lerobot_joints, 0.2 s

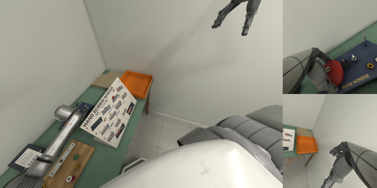R joints -28 91 75 112 101 -98 20, 384 -584 615, 0 0 -100, 100 0 0, 104, tips 9 -10 133, 25 112 135, 7 113 135, -11 113 131. L joints 26 28 -37 86 0 -88 88, 663 314 44, 2 0 -100, -65 -76 -2, 84, tips 11 -3 134, 26 -103 137, 7 -102 135, -11 -47 60. Torso joints 840. Base. Camera 124 -37 735, 59 -29 -76, -45 -90 0
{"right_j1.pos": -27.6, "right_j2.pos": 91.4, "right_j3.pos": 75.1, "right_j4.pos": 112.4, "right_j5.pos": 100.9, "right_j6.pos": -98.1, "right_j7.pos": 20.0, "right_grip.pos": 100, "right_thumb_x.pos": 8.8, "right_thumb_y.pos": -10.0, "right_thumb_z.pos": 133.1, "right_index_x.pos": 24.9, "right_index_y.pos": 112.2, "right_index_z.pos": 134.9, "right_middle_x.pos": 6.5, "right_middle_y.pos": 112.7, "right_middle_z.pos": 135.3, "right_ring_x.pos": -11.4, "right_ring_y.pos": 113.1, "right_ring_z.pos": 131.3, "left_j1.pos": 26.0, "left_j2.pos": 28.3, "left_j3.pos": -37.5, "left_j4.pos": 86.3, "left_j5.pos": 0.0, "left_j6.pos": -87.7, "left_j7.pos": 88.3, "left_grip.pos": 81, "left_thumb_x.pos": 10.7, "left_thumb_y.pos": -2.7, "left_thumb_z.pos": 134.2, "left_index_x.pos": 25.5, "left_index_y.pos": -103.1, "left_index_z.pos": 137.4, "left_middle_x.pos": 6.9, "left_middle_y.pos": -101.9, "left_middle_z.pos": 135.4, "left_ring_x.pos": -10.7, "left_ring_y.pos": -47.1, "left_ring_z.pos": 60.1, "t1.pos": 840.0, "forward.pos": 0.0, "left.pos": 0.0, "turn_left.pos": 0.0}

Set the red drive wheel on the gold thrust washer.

{"right_j1.pos": -27.6, "right_j2.pos": 91.4, "right_j3.pos": 75.1, "right_j4.pos": 112.5, "right_j5.pos": 100.9, "right_j6.pos": -98.1, "right_j7.pos": 20.0, "right_grip.pos": 100, "right_thumb_x.pos": 8.8, "right_thumb_y.pos": -9.9, "right_thumb_z.pos": 133.1, "right_index_x.pos": 24.9, "right_index_y.pos": 112.2, "right_index_z.pos": 134.9, "right_middle_x.pos": 6.5, "right_middle_y.pos": 112.7, "right_middle_z.pos": 135.4, "right_ring_x.pos": -11.4, "right_ring_y.pos": 113.0, "right_ring_z.pos": 131.4, "left_j1.pos": 25.8, "left_j2.pos": 28.0, "left_j3.pos": -37.7, "left_j4.pos": 85.5, "left_j5.pos": -0.3, "left_j6.pos": -86.9, "left_j7.pos": 88.6, "left_grip.pos": 66, "left_thumb_x.pos": 8.7, "left_thumb_y.pos": -22.1, "left_thumb_z.pos": 133.7, "left_index_x.pos": 24.8, "left_index_y.pos": -100.1, "left_index_z.pos": 138.3, "left_middle_x.pos": 6.6, "left_middle_y.pos": -88.2, "left_middle_z.pos": 134.4, "left_ring_x.pos": -10.7, "left_ring_y.pos": -46.4, "left_ring_z.pos": 60.4, "t1.pos": 840.1, "forward.pos": 0.1, "left.pos": 0.1, "turn_left.pos": 0.0}
